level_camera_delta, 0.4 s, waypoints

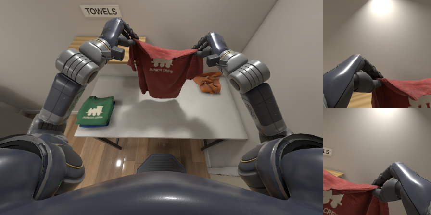R 139 265 428, -45 64 62, 11 -65 75, 0, tips 15 38 125, 21 50 125, 7 48 126, -13 47 122, -28 49 109. L -102 225 431, 46 61 65, 3 72 -70, 0, tips 14 -41 125, 22 -51 126, 5 -51 126, -13 -47 121, -28 -49 109. Base. Head 0 60. Camera 694, 0 87 50, 100 0 0

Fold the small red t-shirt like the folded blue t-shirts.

R502484502505500489500t503531486i498482492m498491495r500500500l500501500 L496510500499506504500t505469485i496518491m500508496r500500500l500499500 B500500500 E500499
